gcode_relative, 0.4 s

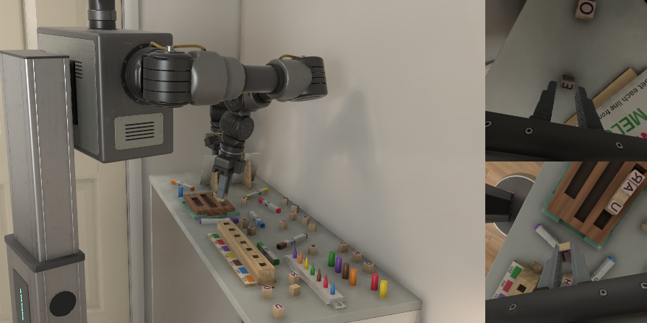R 407 3 85, -9 16 -98, 89 46 -1, 15. L 653 355 42, 0 0 -100, 13 -99 0, 29. Base. Camera -524 -1244 597, 60 75 -26, 78 -62 3

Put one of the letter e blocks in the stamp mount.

T1 G91 G1 X-1.0 Y94.4 Z-8.7 A1.9 B1.1 C33.8 S7.8
T2 G91 G1 X-0.4 Y-0.4 Z-0.2
